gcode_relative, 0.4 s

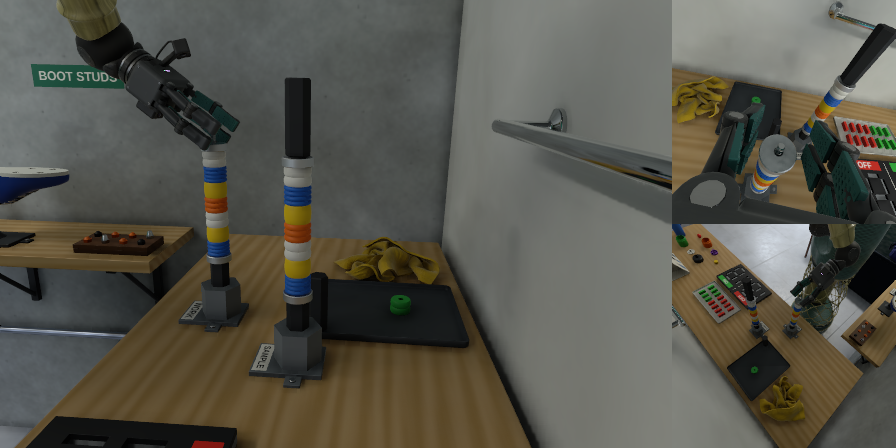R 621 -315 335, 51 -65 -57, -78 -62 1, 55. Base. Camera 302 -1048 404, 59 76 -28, 79 -61 2

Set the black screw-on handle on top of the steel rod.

G91 G1 X18.7 Y-15.6 Z7.6 A0.2 B-0.4 C1.5 S54.7
